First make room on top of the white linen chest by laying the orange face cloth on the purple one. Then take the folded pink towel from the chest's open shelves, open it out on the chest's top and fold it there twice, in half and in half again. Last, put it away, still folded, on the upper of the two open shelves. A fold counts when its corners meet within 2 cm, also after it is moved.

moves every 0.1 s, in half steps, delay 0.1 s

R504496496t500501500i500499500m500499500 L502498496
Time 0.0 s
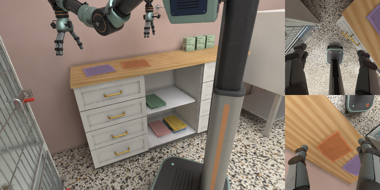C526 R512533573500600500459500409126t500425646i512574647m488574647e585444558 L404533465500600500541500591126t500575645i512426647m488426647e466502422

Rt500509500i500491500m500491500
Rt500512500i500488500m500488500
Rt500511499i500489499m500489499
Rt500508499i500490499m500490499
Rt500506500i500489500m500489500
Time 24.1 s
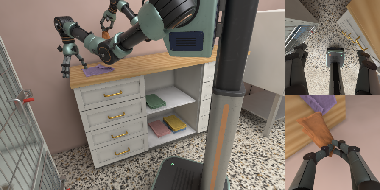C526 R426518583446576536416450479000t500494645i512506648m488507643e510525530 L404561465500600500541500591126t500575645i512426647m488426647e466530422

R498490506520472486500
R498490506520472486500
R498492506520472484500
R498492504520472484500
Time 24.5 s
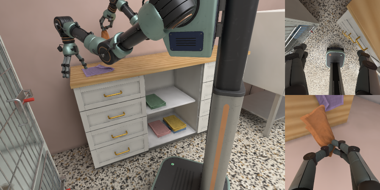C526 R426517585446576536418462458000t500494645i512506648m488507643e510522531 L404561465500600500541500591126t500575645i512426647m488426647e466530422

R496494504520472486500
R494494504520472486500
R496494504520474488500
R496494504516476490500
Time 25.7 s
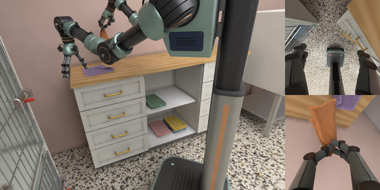C526 R423516587447576536431485429000t500495645i512506648m488507643e508519531 L404561465500600500541500591126t500575645i512426647m488426647e466530422

hold
hold
hold
hold
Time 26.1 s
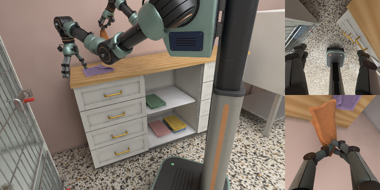C526 R423516587447576536431485429000t500495645i512506648m488507643e508519531 L404561465500600500541500591126t500575645i512426647m488426647e466530422

hold
hold
hold
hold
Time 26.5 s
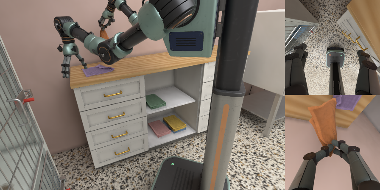C526 R423516587447576536431485429000t500495645i512506648m488507643e508519531 L404561465500600500541500591126t500575645i512426647m488426647e466530422

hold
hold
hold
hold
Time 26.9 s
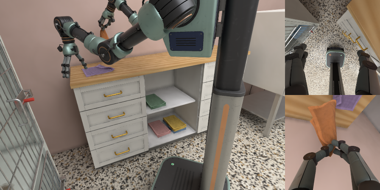C526 R423516587447576536431485429000t500495645i512506648m488507643e508519531 L404561465500600500541500591126t500575645i512426647m488426647e466530422

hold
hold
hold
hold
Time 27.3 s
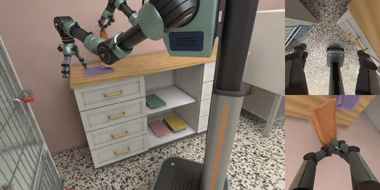C526 R423516587447576536431485429000t500495645i512506648m488507643e508519531 L404561465500600500541500591126t500575645i512426647m488426647e466530422

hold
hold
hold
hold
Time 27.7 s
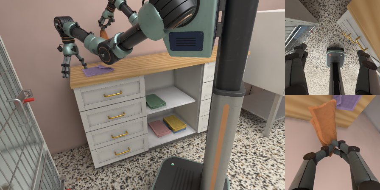C526 R423516587447576536431485429000t500495645i512506648m488507643e508519531 L404561465500600500541500591126t500575645i512426647m488426647e466530422

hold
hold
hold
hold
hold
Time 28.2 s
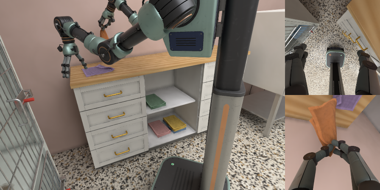C526 R423516587447576536431485429000t500495645i512506648m488507643e508519531 L404561465500600500541500591126t500575645i512426647m488426647e466530422

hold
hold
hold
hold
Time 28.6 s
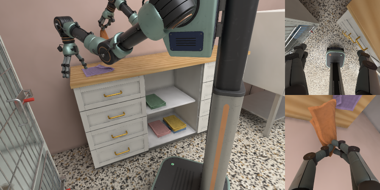C526 R423516587447576536431485429000t500495645i512506648m488507643e508519531 L404561465500600500541500591126t500575645i512426647m488426647e466530422

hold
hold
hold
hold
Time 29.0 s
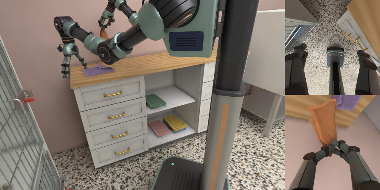C526 R423516587447576536431485429000t500495645i512506648m488507643e508519531 L404561465500600500541500591126t500575645i512426647m488426647e466530422

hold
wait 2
R492498488500500502500
R479498478500500504500
R459500459498498508500
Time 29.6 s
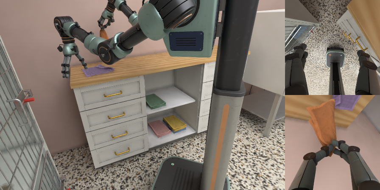C526 R420516585445575536432484429000t500495645i512506648m488507643e507519530 L404561465500600500541500591126t500575645i512426647m488426647e466530422

R443504445496496512500
R441522443496496512500
R453540449498496510500
R483562472
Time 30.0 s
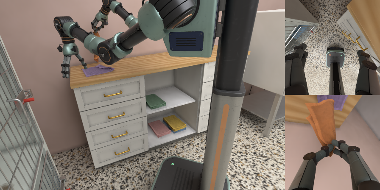C526 R409521574439572532435477428000t500495645i512506648m488507643e504522523 L404562465500600500541500591126t500575645i512426647m488426647e466530422

R514576496502500500500
R538576515502502496500
R551572523502502494500
R559556529502500494500
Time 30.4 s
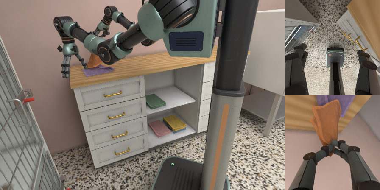C526 R417540577441573534434480428000t500495645i512506648m488507643e511534523 L404561465500600500541500591126t500575645i512426647m488426647e466530422

R565546535504500492500
R569534540504498492500
R573526544504498492500
R575512548504498492500
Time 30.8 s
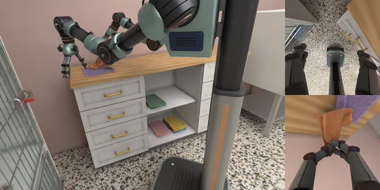C526 R430546586444575535433485427000t500495645i512506648m488507643e522541530 L404561465500600500541500591126t500575645i512426647m488426647e466530422

R577500548506496492500
R575490548506496490500
R573484550508494488500
R561474551510488486500
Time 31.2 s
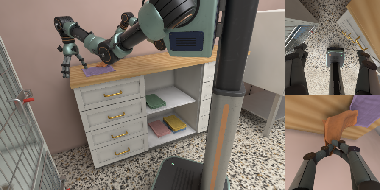C526 R446546597448577537435493424000t500495645i512506648m488507643e534541539 L404561465500600500541500591126t500575645i512426647m488426647e466530422

R543462553514484486500
R507436546518480486500
R475416537520474486500
R451410523520472486500
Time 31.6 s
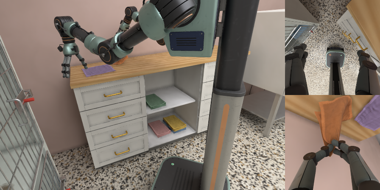C526 R448534608450578539448509415000t500495645i512506648m488507643e531530544 L404561465500600500541500591126t500575645i512426647m488426647e466530422

R440412515520474486500
R432426500516476490500
R432444488512480494500
R446464485508486498500
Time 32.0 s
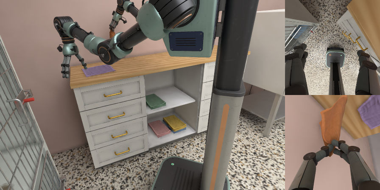C526 R434519609449577538465522409000t500495645i512506648m488507643e516513541 L404561465500600500541500591126t500575645i512426647m488426647e466530422

R464480487506492500500
R486490494
R498494496
hold
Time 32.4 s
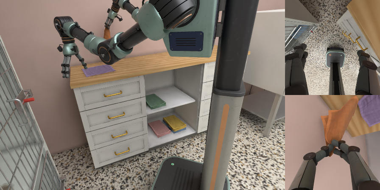C526 R429516608448576538468524408000t500495645i512506648m488507643e512509539 L404561465500600500541500591126t500575645i512426647m488426647e466530422

hold
hold
hold
R502496494
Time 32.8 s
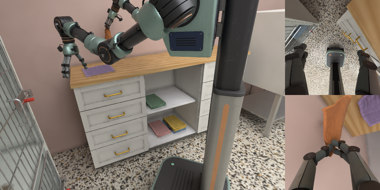C526 R429516608448576538468524408000t500495645i512506648m488507643e512509539 L404561465500600500541500591126t500575645i512426647m488426647e466530422

hold
hold
hold
hold
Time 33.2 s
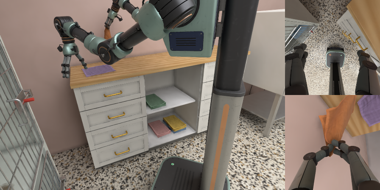C526 R429516608448576538468524408000t500495645i512506648m488507643e512509539 L404561465500600500541500591126t500575645i512426647m488426647e466530422

hold
hold
hold
hold
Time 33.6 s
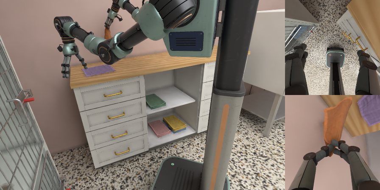C526 R429516608448576538468524408000t500495645i512506648m488507643e512509539 L404561465500600500541500591126t500575645i512426647m488426647e466530422

hold
hold
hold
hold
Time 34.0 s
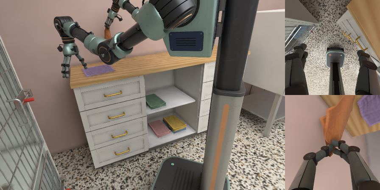C526 R429516608448576538468524408000t500495645i512506648m488507643e512509539 L404561465500600500541500591126t500575645i512426647m488426647e466530422

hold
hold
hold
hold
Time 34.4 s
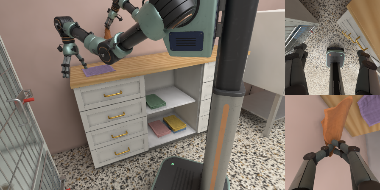C526 R429516608448576538468524408000t500495645i512506648m488507643e512509539 L404561465500600500541500591126t500575645i512426647m488426647e466530422

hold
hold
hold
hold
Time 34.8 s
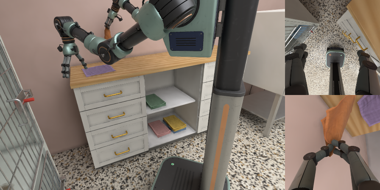C526 R429516608448576538468524408000t500495645i512506648m488507643e512509539 L404561465500600500541500591126t500575645i512426647m488426647e466530422

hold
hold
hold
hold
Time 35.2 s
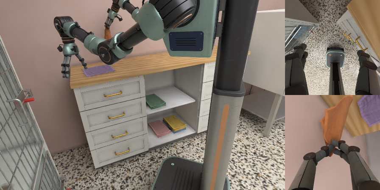C526 R429516608448576538468524408000t500495645i512506648m488507643e512509539 L404561465500600500541500591126t500575645i512426647m488426647e466530422

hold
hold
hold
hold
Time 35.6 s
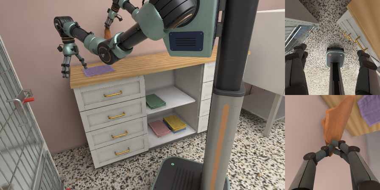C526 R429516608448576538468524408000t500495645i512506648m488507643e512509539 L404561465500600500541500591126t500575645i512426647m488426647e466530422

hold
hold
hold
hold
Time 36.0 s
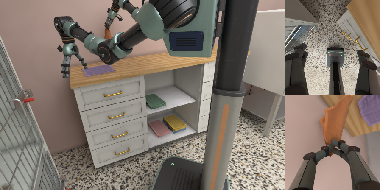C526 R429516608448576538468524408000t500495645i512506648m488507643e512509539 L404561465500600500541500591126t500575645i512426647m488426647e466530422

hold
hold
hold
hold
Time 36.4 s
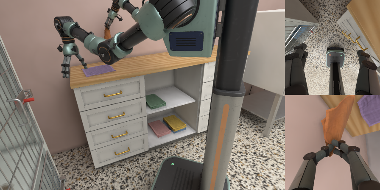C526 R429516608448576538468524408000t500495645i512506648m488507643e512509539 L404561465500600500541500591126t500575645i512426647m488426647e466530422

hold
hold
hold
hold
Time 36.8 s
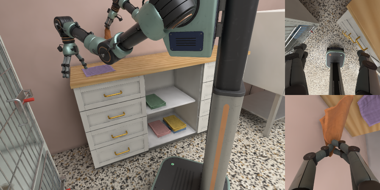C526 R429516608448576538468524408000t500495645i512506648m488507643e512509539 L404561465500600500541500591126t500575645i512426647m488426647e466530422

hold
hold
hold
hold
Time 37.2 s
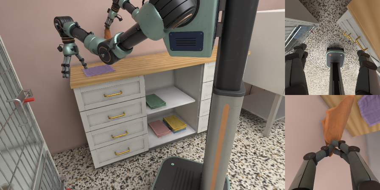C526 R429516608448576538468524408000t500495645i512506648m488507643e512509539 L404561465500600500541500591126t500575645i512426647m488426647e466530422

R494506486
R487516476
R475532459
R465546445
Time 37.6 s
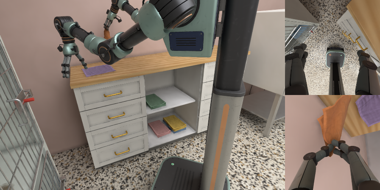C526 R426520604448576538468524408000t500495645i512506648m488507643e511513537 L404561465500600500541500591126t500575645i512426647m488426647e466530422

R459556435500500502500
R460558433500502502500
R462560429
R462562427
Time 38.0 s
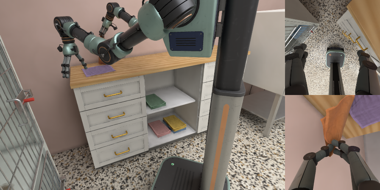C526 R416533590448576539467524409000t500495645i512506648m488507643e508523528 L404561465500600500541500591126t500575645i512426647m488426647e466530422

R464560429
R468562429498500500500
R470560427496500502500
R474560427496500502500
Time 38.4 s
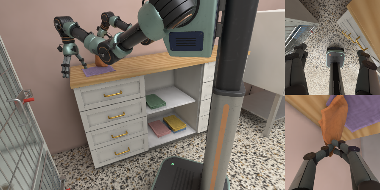C526 R408549573447576537467522408000t500495645i512506648m488507643e506531518 L404561465500600500541500591126t500575645i512426647m488426647e466530422

R476564425494500504500
R480562428490498506500
R482564424488496506500
R486562426488496504500
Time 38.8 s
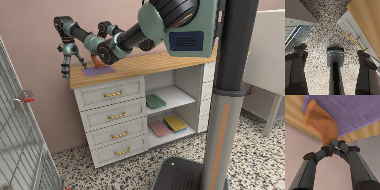C526 R403563557444577531468514406000t500495645i512506648m488507643e506539509 L404561465500600500541500591126t500575645i512426647m488426647e466530422

R488564424488496504500
R488560424490496504500
R490558424490498504500
R492552430490498504500
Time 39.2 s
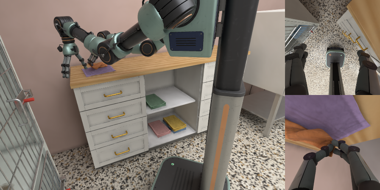C526 R401575542442578524469507405000t500495645i512506648m488507643e508545500 L404561465500600500541500591126t500575645i512426647m488426647e466530422

R493538446492498504500
R497520466494498502500
R500508482
hold
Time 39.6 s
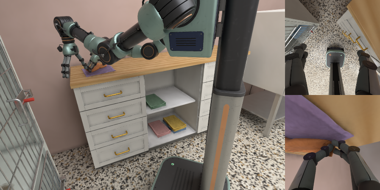C526 R399581534441578520470502405000t500495645i512506648m488507643e509547496 L404561465500600500541500591126t500575645i512426647m488426647e466530422

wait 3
R502496500
R502496502
hold
hold
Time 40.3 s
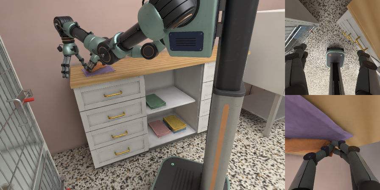C526 R399581535441578520470502405000t500495645i512506648m488507643e508547496 L404561465500600500541500591126t500575645i512426647m488426647e466530422

hold
Rt500524485i500477487m500489495
Rt500507494i500494494m500501500
Rt500486500i500513498m500514503
Rt500478501i500520499m500518504
Rt500477502i500521500m500518503
Rt500488501i500512500m500509501
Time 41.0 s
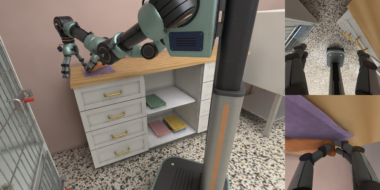C526 R399581534441578520470502405024t500479645i512519646m488521646e509547496 L404561465500600500541500591126t500575645i512426647m488426647e466530422

Rt500497500i500504500m500503500
hold
hold
hold
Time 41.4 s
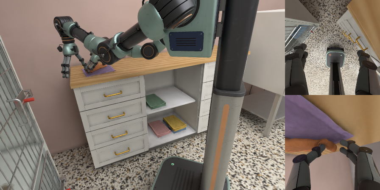C526 R399581534441578520470502405037t500473645i512527646m488527647e509547496 L404561465500600500541500591126t500575645i512426647m488426647e466530422

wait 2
R502492498
R502480498
R504458500
R506436502
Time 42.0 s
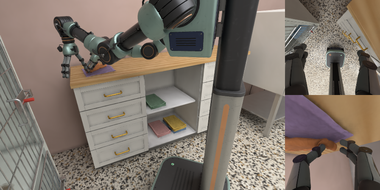C526 R399579534441578520470502405037t500473645i512527646m488527647e508547496 L404561465500600500541500591126t500575645i512426647m488426647e466530422

R520420510500500496500
R539418523500500490500
R557424533500498484500
R569440542498496480500
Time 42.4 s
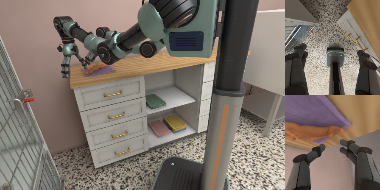C526 R407561539446582520471504404037t500473645i512527646m488527647e507544500 L404561465500600500541500591126t500575645i512426647m488426647e466530422

R573454546498498478500
R571466544498498478500
R557478535498498482500
R541486525498498488500
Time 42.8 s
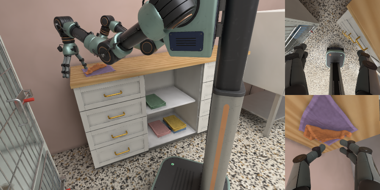C526 R420554548457588518473507404037t500473645i512527646m488527647e509542509 L404561465500600500541500591126t500575645i512426647m488426647e466530422

R524492511
R510496502500500496500
hold
hold
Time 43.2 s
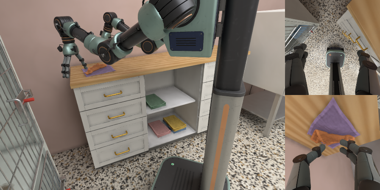C526 R424553550461590517474507404037t500473645i512527646m488527647e509541511 L404561465500600500541500591126t500575645i512426647m488426647e466530422

hold
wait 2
R502500498
hold
hold
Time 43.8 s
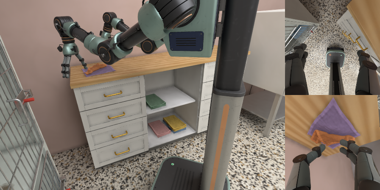C526 R424553550461590517474507404037t500473645i512527646m488527647e509541511 L404561465500600500541500591126t500575645i512426647m488426647e466530422

hold
R502502498 L502502498
R502514498e498514500 L502514498e496512500
R502530498e498532500 L502530498e496530500
R500544498e498544500 L502544498e496542500
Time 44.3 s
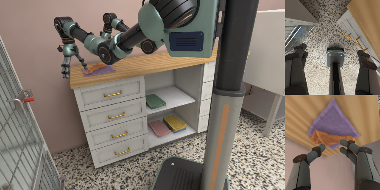C526 R424557550461590518474508404037t500473645i512527646m488527647e509545511 L404565465500600500541500591126t500575645i512426647m488426647e466534422

R500550498e500546500 L500550498e498544498
R502552498e502546498 L502554498e498546498
R502544498e500542500 L502546498e498542498
R502538498e498540500 L504540498e498540500
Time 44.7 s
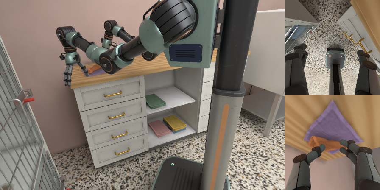C526 R424568550461590517474507404037t500473645i512527646m488527647e510556511 L404575465500600500541500591126t500575645i512426647m488426647e466544422

R502530498e496536502 L502532498e496536500
R502518498e494526502 L502520498e494526500
hold
hold
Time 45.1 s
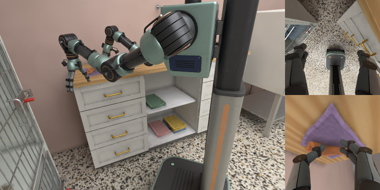C526 R424573550461590518474507404037t500473645i512527646m488527647e509562511 L404582465500600500541500591126t500575645i512426647m488426647e466550422

hold
hold
hold
R498500502498500504500t500502500i500499500m500498500
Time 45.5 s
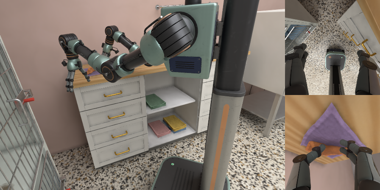C526 R424573550461590518474508404037t500473645i512527646m488527647e509561511 L404581465500600500541500591126t500575645i512426647m488426647e466550422

R496498508498498508500t500509498i500494499m500493499
R492498518496498516500t500503499i500498499m500497499
R485498526492498522500t500509497i500492498m500492498
R481498534489496528500t500497501i500501501m500502501
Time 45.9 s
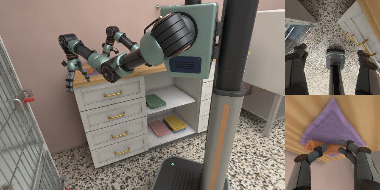C526 R422573553453587514475502403027t500478644i512523646m488522646e512562515 L404581465500600500541500591126t500575645i512426647m488426647e466550422

R477498537489496532500m500503501
R473498539487496532500
R471500539487496532500
R465498543489496534500
